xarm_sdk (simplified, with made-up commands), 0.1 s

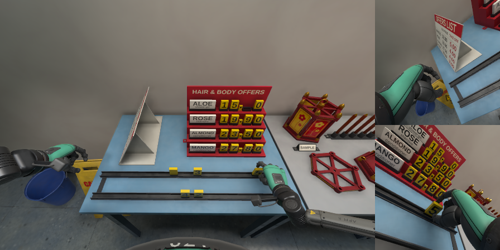R 387 -313 48, 43 -4 -90, 90 -8 44, 6, tips 14 38 124, 21 81 125, 5 36 72, -10 40 66, -22 39 59. L 346 378 186, 0 0 -100, -100 0 0, 5, tips 15 -39 124, 21 -82 125, 6 -37 72, -10 -40 66, -22 -39 60. Base. Head 0 46. Camera 82 0 669, 69 0 -72, 0 -100 0
right.set_servo_cartesian([386.7, -313.5, 48.3, 154.1, 0.3, 84.8])
right.set_gripper_position(51)
right.move_thumb(14.1, 37.8, 124.2)
right.move_index(21.3, 81.4, 125.3)
right.move_middle(5.3, 35.8, 72.1)
right.move_ring(-9.9, 40.3, 65.8)
right.move_little(-21.7, 39.1, 59.4)
left.set_servo_cartesian([346.0, 377.6, 186.2, 179.8, 0.1, -90.3])
left.set_gripper_position(48)
left.move_thumb(14.9, -38.6, 124.4)
left.move_index(20.9, -81.5, 125.5)
left.move_middle(5.6, -36.5, 72.3)
left.move_ring(-9.8, -40.3, 66.1)
left.move_little(-21.6, -39.0, 59.8)
base.move(0.0, 0.0, 0.0)
head.move(0.0, 45.8)

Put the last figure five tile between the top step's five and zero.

right.set_servo_cartesian([385.0, -313.7, 44.8, 154.1, 0.3, 84.7])
right.set_gripper_position(47)
right.move_thumb(14.2, 37.7, 124.2)
right.move_middle(5.4, 35.8, 72.1)
right.move_ring(-9.9, 40.3, 65.4)
right.move_little(-21.4, 39.4, 59.3)
left.set_servo_cartesian([346.1, 377.7, 186.1, 179.8, 0.1, -90.3])
left.set_gripper_position(43)
left.move_thumb(14.8, -39.3, 123.6)
left.move_index(21.2, -82.0, 125.6)
left.move_middle(5.6, -36.6, 72.3)
left.move_ring(-9.9, -40.9, 65.3)
left.move_little(-21.4, -39.0, 59.9)
base.move(0.1, 0.0, 0.0)
